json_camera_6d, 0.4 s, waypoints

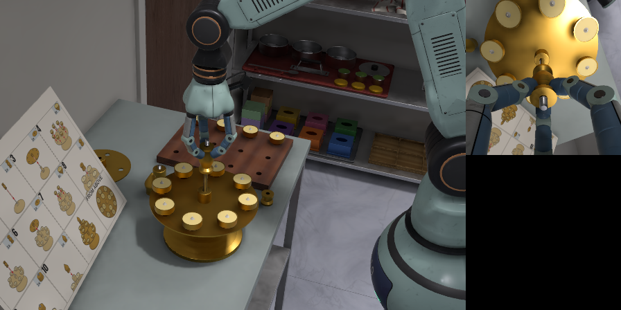R -50 -11 1213, -6 84 55, 21 54 -81, 15, tips 0 -16 146, 13 8 146, -12 7 146. Base. Camera 901, 6 -82 -57
{"arm": {"position": [-0.050, -0.011, 1.213], "rotation": [0.976, -0.066, 0.206, 0.208, 0.544, -0.813], "gripper": 0.015, "thumb": [0.000, -0.016, 0.146], "index": [0.013, 0.008, 0.146], "middle": [-0.012, 0.007, 0.146]}, "base": [0.000, 0.000, 0.000]}

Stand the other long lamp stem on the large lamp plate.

{"arm": {"position": [-0.052, 0.027, 1.239], "rotation": [0.976, -0.064, 0.207, 0.208, 0.545, -0.812], "gripper": 0.000, "thumb": [0.000, -0.005, 0.140], "index": [0.001, 0.000, 0.138], "middle": [0.001, -0.003, 0.138]}, "base": [0.000, 0.000, 0.000]}
